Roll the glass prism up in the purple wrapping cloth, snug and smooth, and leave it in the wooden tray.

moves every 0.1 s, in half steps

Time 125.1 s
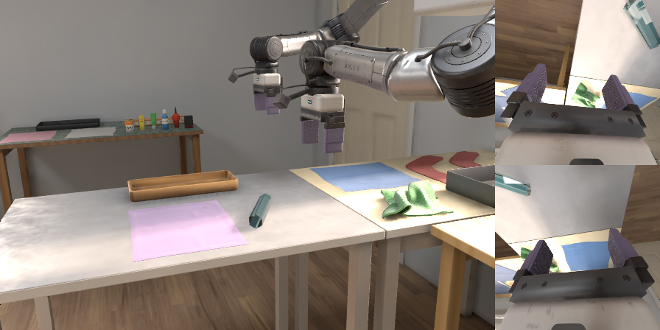C514 R514540572500600500470500595094e579483620 L537546471500600500470500595094e578505401

hold
B500499503
B500498511
B500496522
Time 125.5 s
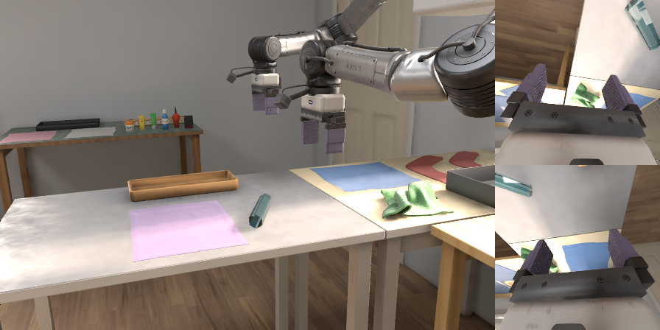C514 R512540570500600500468500595094e577483620 L537546470500600500468500595094e579505401

B500493534
B500491544
B499489553
B498487561
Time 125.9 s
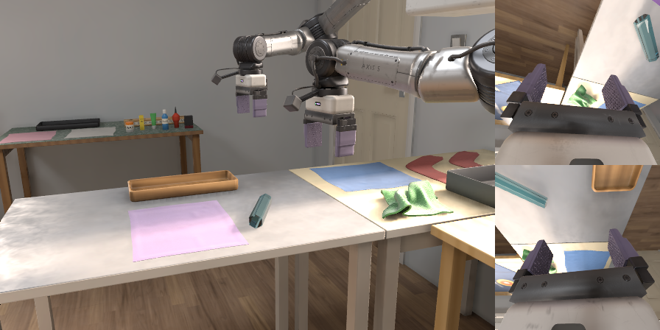C514 R500540556500600500455500589094e559483615 L539546460500600500455500589094e590505398

B498486567
B497485572
B496484575
B495484577
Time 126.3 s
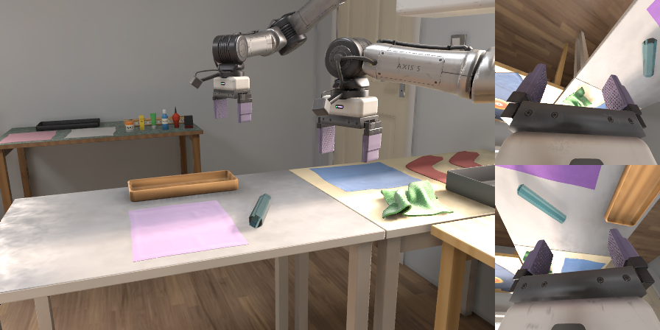C514 R487540533500600500436500577094e532483604 L547546448500600500436500577094e609505399

B494485578
B493485576
B493486572
B493488568
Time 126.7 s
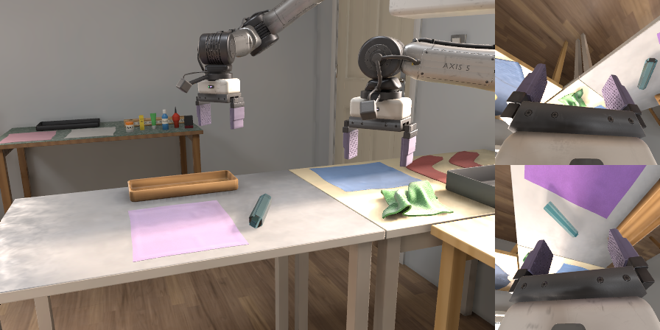C514 R481540507500600500420500560094e508483586 L558546438500600500420500560094e631505404

B492490562
B493491554
B494492545
B495495535
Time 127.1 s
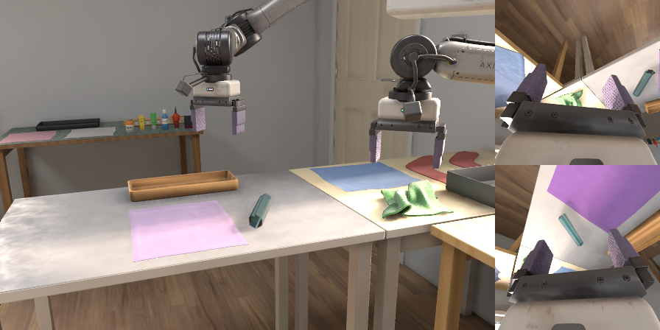C514 R481540489500600500412500547094e495483570 L568546433500600500412500547094e647505412

B497497524
B498498513
hold
hold
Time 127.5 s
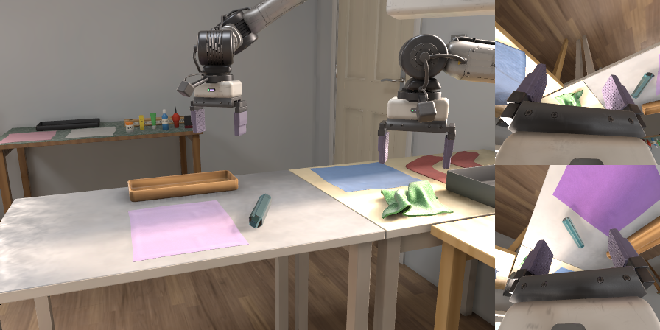C514 R482540485500600500410500544094e492483565 L571546432500600500410500544094e651505414

hold
hold
hold
hold
R510512510500498500477
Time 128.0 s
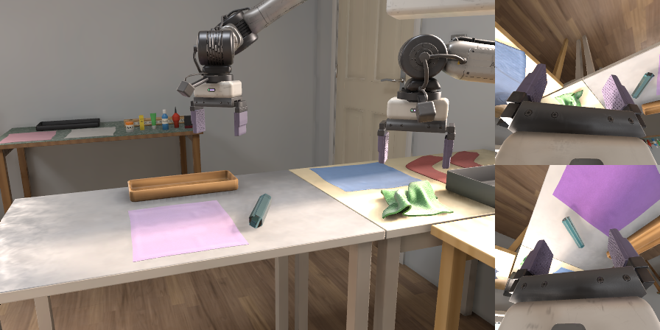C514 R482540485500600500410500544094e492483565 L571546432500600500410500544094e651505414

R520528523500494500500
R536550539500488500500
R549564553500486500500
R555572559500484500500
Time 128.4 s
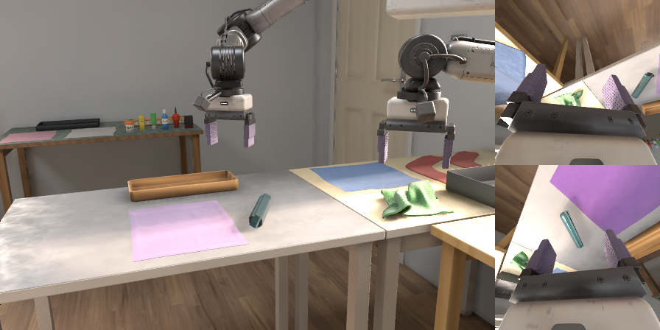C514 R489550493500600500407500537077e495483572 L571546432500600500410500544094e651505414

R556574560500484500500
R553574560500484500500
R552574558500484500500
R544574548500486500500
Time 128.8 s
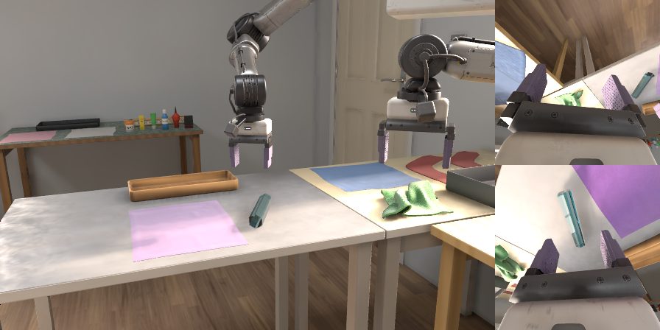C514 R501566506500600500403500525071e502485580 L571546432500600500410500544094e651505414

R534570536500490500500
R518556520
R506538506500498500500
R500518500
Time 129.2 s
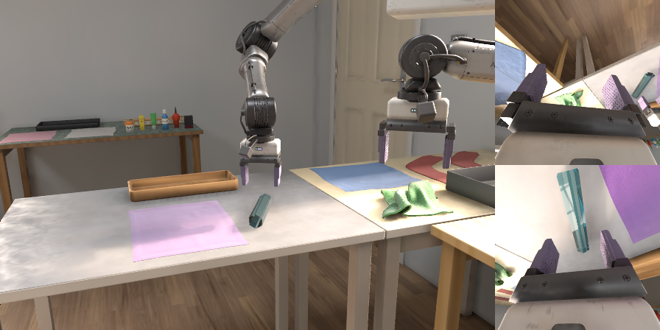C514 R506579511500600500402500520071e507490581 L571546432500600500410500544094e651505414

R499506498
hold
R500500500
hold
hold
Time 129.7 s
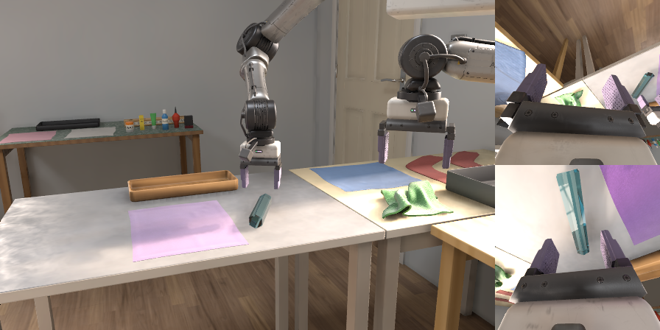C514 R506580511500600500402500520071e508491581 L571546432500600500410500544094e651505414

R500514500
R498530501
R500550500
R499562498
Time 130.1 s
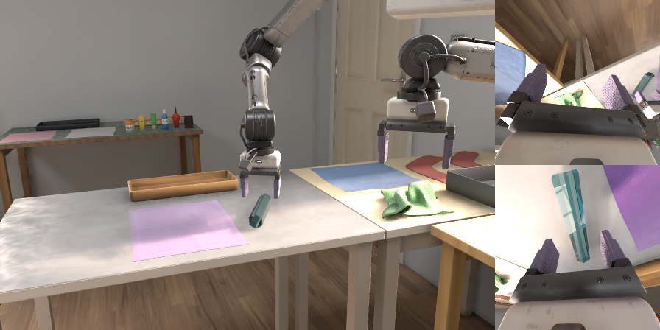C514 R506588511500600500402500520071e510495579 L571546432500600500410500544094e651505414

R499560498
R500550500
R499534503
R500520500
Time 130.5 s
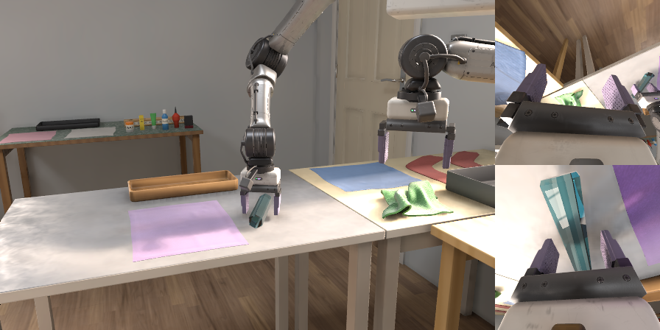C514 R506598511500600500402500520071e514501575 L571546432500600500410500544094e651505414

R498510501
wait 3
R500498500500500500460
R500500500500500500460
R500500500500500500460
hold
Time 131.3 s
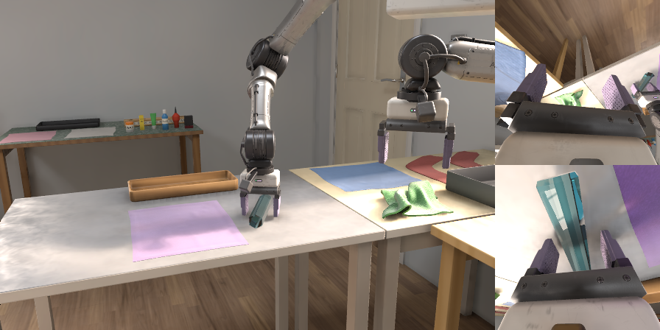C514 R505598511500600500402500520071e515502575 L571546432500600500410500544094e651505414

hold
R500500500500500500469
hold
hold
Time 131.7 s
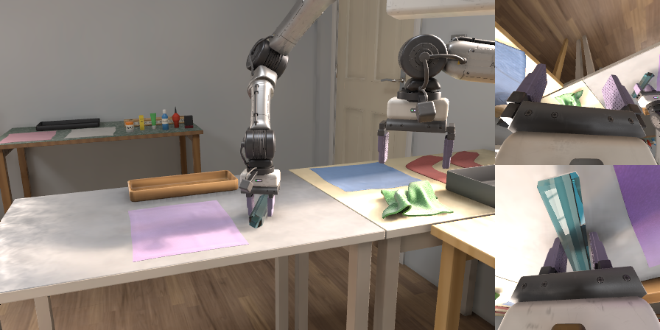C514 R506598511500600500402500520039e515502575 L571546432500600500410500544094e651505414

hold
hold
R500494500
R500484500
R493466500
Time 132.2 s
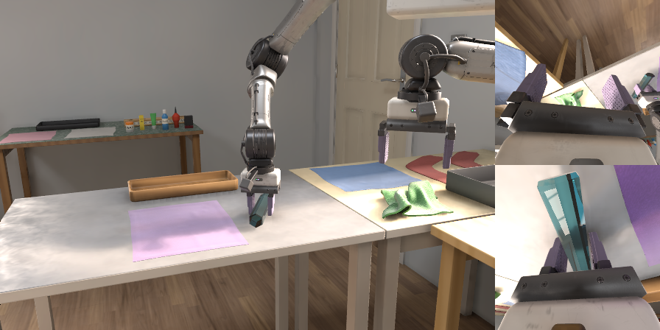C514 R506597511500600500402500520039e514501575 L571546432500600500410500544094e651505414

R478448499
R463442496500506500500
R449450495500516500500
R437470495500532500500
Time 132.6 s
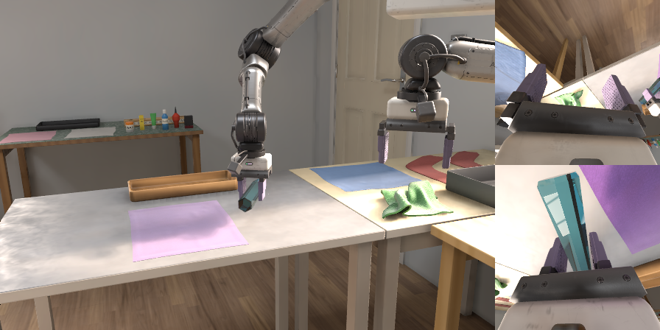C514 R498586510500600500403500526039e508494577 L571546432500600500410500544094e651505414

R430488494500546500500
R427498494500554500500
R427500494500556500500
R427500494500556500500
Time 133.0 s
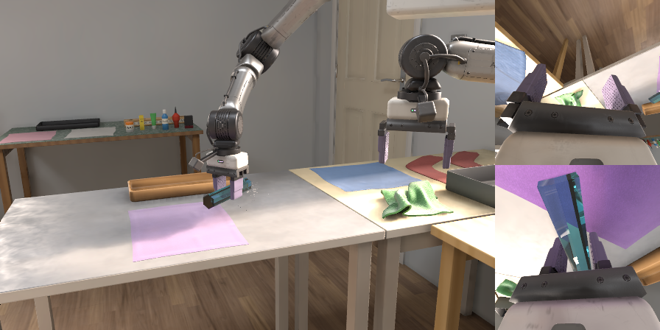C514 R483585509500600500421500561039e508496574 L571546432500600500410500544094e651505414

R427500494500556500500
R425500495500556500500
R427500494501556502500
R430504494501550502500
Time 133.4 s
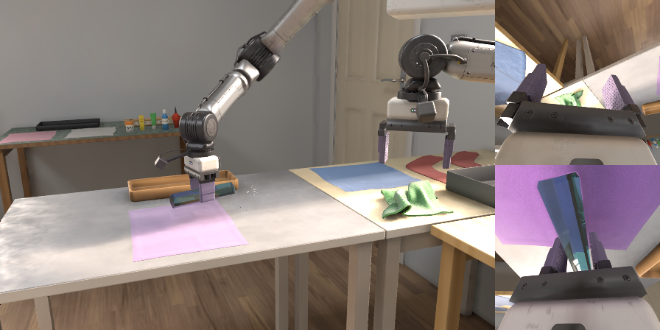C514 R467586508500600500454500589039e508501567 L571546432500600500410500544094e651505414

R433510495500538500500
R442512496500524500500
R460510495
R478508499
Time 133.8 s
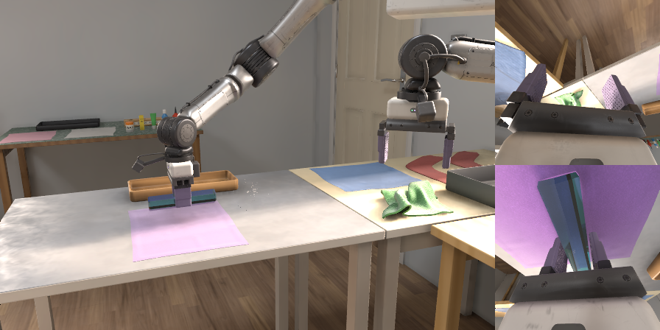C514 R455589507501600500472500596039e506504558 L571546432500600500410500544094e651505414

R491502501
R496498500
hold
hold
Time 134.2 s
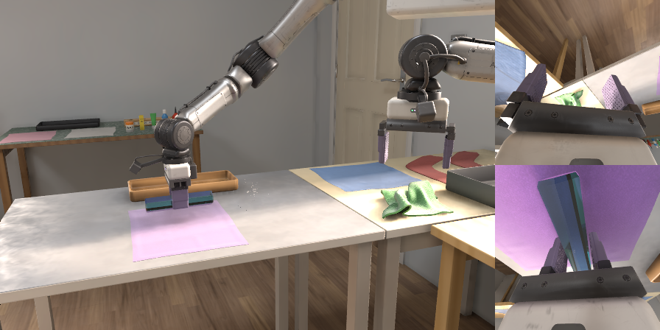C514 R453589507501600500472500596039e505504556 L571546432500600500410500544094e651505414

hold
R498512501
R499526503
R500532500
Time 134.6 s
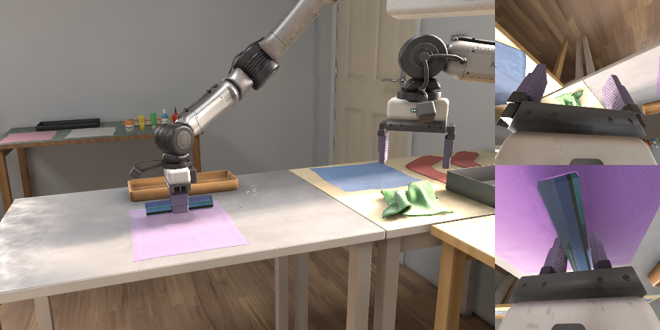C514 R453593507501600500472500596039e506506554 L571546432500600500410500544094e651505414

R500532500
R498522501
R500512500
hold
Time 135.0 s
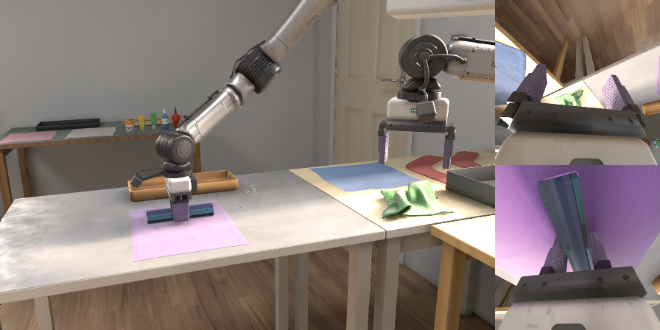C514 R453598507500600500472500596039e507508550 L571546432500600500410500544094e651505414

hold
hold
R498502501500500500512
hold
hold
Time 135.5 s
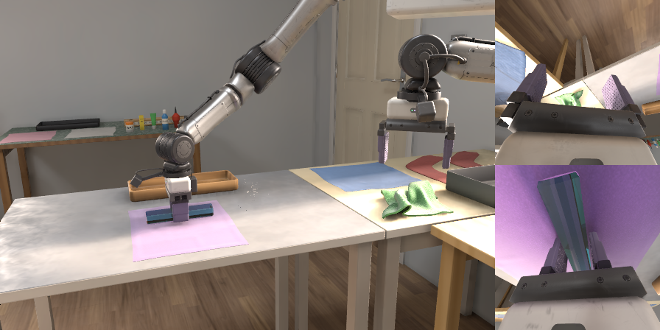C514 R453598507500600500472500596042e507508550 L571546432500600500410500544094e651505414

hold
hold
hold
R502496499
R502484499
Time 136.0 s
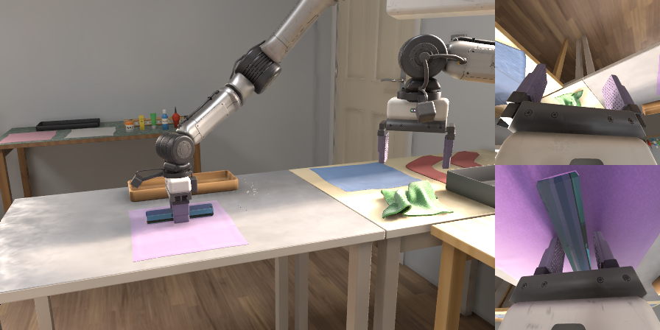C514 R453598507500600500472500596051e507508550 L571546432500600500410500544094e651505414

R499470503
R495458512
R492456523
R487470545
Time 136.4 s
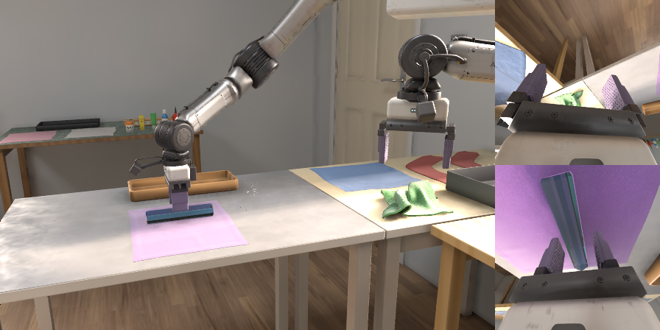C514 R452590510500600500472500596051e505504558 L571546432500600500410500544094e651505414

R481486567
R480496576
R479498575
R483498558
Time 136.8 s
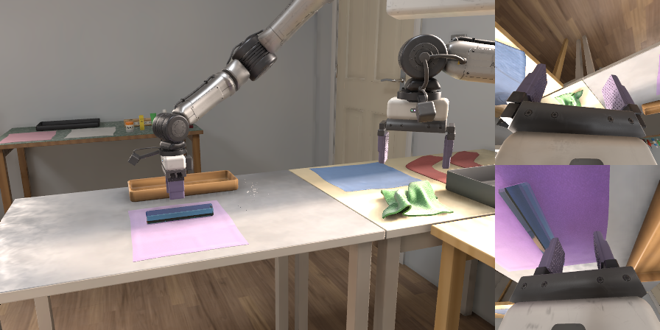C514 R448588525500600500472500596051e505499565 L571546432500600500410500544094e651505414

R489498541
R494500522
R498500508
hold
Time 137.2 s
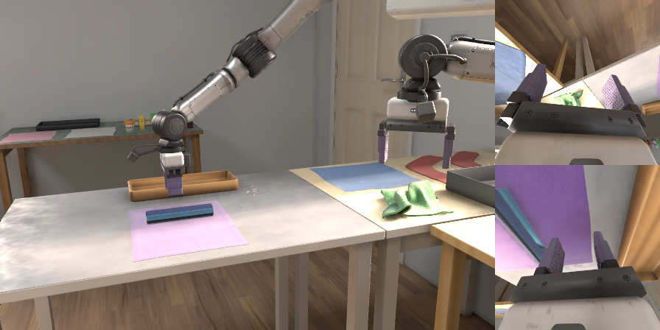C514 R446588531500600500472500596051e505498568 L571546432500600500410500544094e651505414

R500500500
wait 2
R500516507500502500483
R496532514
R496540514500500500500
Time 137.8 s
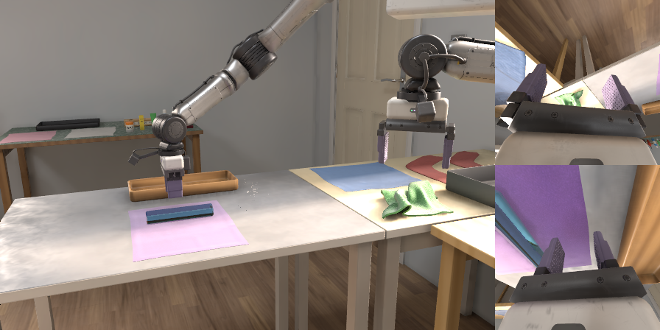C514 R446591533500600500473500596051e505500566 L571546432500600500410500544094e651505414

R495542512
R498536508
R499526503
R500518500
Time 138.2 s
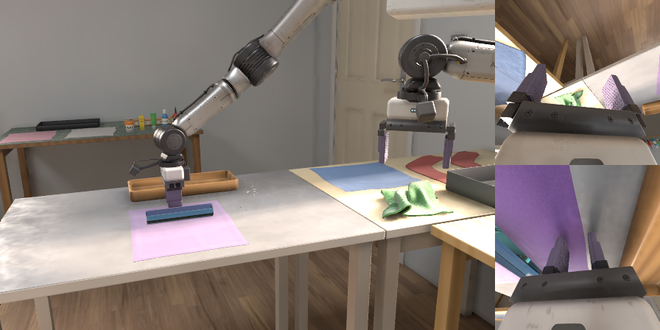C514 R445599534500600500472500596034e506504559 L571546432500600500410500544094e651505414

R500510500
R501506502
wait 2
R503506501502500499466
hold
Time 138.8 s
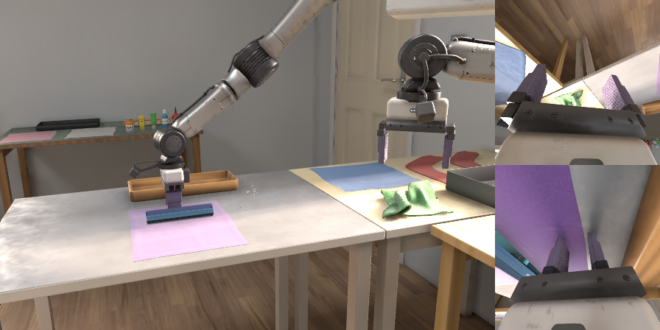C514 R445600534500600500472500596034e506504558 L571546432500600500410500544094e651505414

hold
hold
hold
hold
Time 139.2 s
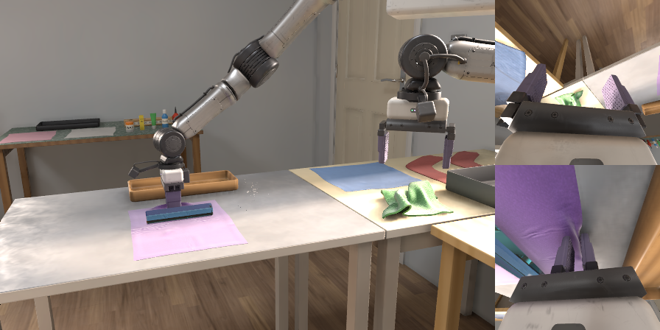C514 R445600533500600499472501596011e506504558 L571546432500600500410500544094e651505414

hold
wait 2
R504506502
hold
hold
